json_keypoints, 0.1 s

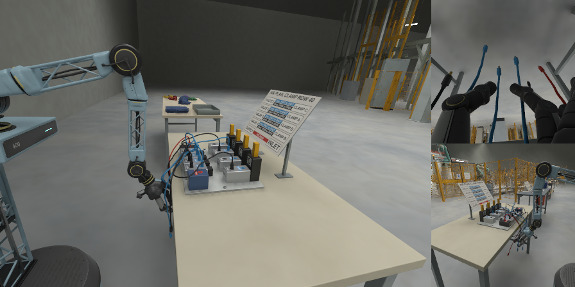R 686 68 646, 53 1 -85, 12 99 9, 26, tips 0 -26 176, 30 125 156, 0 24 178, -30 123 158. Base. Camera 681 -839 1309, 24 92 -32, 97 -23 5
{"arm": {"points": [623.1, 66.6, 748.3, 683.3, 45.3, 644.2, 689.1, 90.8, 648.4], "thumb": [0.0, -25.5, 175.8], "index": [30.3, 124.8, 156.4], "middle": [0.0, 23.8, 177.9], "ring": [-30.3, 123.4, 158.2]}, "base": [0.0, 0.0, 0.000]}

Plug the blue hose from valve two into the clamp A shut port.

{"arm": {"points": [623.5, 67.1, 748.2, 684.2, 44.9, 644.5, 690.1, 90.4, 648.4], "thumb": [0.0, -25.3, 175.8], "index": [30.3, 124.8, 156.3], "middle": [0.0, 24.5, 178.0], "ring": [-30.3, 128.1, 152.4]}}
